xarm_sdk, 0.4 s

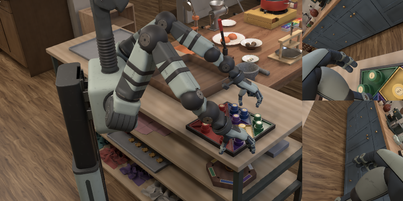R 433 -360 203, 0 0 -100, 100 0 0, 81, tips 13 -10 103, 18 89 104, 3 90 105, -11 90 102. L 601 -32 151, 1 0 -100, -94 34 -1, 53, tips 12 -6 105, 20 -72 105, 5 -72 106, -8 -34 55. Base. Camera 90 -1310 1039, 7 84 -53, 99 -14 -9
right.set_servo_cartesian([433.3, -360.1, 202.7, -179.8, -0.2, 90.0])
right.set_gripper_position(850)
right.move_thumb(12.6, -10.4, 103.3)
right.move_index(17.7, 89.0, 104.3)
right.move_middle(3.3, 89.6, 105.3)
right.move_ring(-10.5, 89.9, 102.2)
left.set_servo_cartesian([601.1, -32.4, 150.8, -179.3, 0.1, -110.0])
left.set_gripper_position(554)
left.move_thumb(12.1, -6.4, 104.7)
left.move_index(20.3, -71.5, 105.4)
left.move_middle(5.5, -71.6, 105.7)
left.move_ring(-8.3, -33.8, 54.8)
base.move(0.0, 0.0, 0.0)

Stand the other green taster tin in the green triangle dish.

right.set_servo_cartesian([433.4, -360.2, 202.7, -179.7, -0.1, 90.0])
right.move_thumb(12.5, -10.3, 103.3)
right.move_ring(-10.6, 89.9, 102.2)
left.set_servo_cartesian([512.5, -16.4, 157.7, -179.7, -0.1, -110.0])
left.set_gripper_position(559)
left.move_thumb(12.2, -6.2, 104.7)
left.move_index(20.2, -72.5, 105.4)
left.move_middle(5.5, -71.8, 105.7)
left.move_ring(-8.3, -33.8, 55.0)
base.move(-0.1, 0.0, 0.0)
